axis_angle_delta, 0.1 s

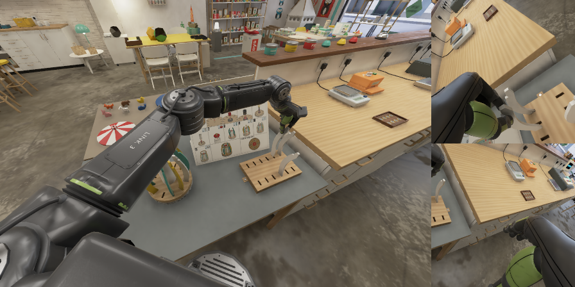R 351 -342 1196, 1 0 -100, 97 -25 1, 96, tips 15 -12 123, 21 106 124, 4 106 125, -13 107 122, -28 104 102. L 624 -119 1014, 2 0 -100, -64 76 -1, 0, tips 15 -37 124, 16 -53 126, 6 -45 63, -10 -42 57, -22 -42 51. Base. Head 17 46. Camera 100 20 1408, 66 21 -72, 30 -96 0

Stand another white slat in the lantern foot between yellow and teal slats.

right position: 0.0 0.0 0.0; rotation: -0.98 0.21 -0.06 0.1; thumb: 0.0 0.0 0.0
left position: -2.2 3.4 2.3; rotation: 0.02 0.03 1.00 2.5; thumb: 0.1 -1.2 -0.4; index: 0.2 1.3 -0.5; middle: 0.0 0.0 0.0; ring: 0.0 0.0 0.0; little: 0.0 0.0 0.0
base: 0.0 0.0 0.0
head: -0.1 0.0
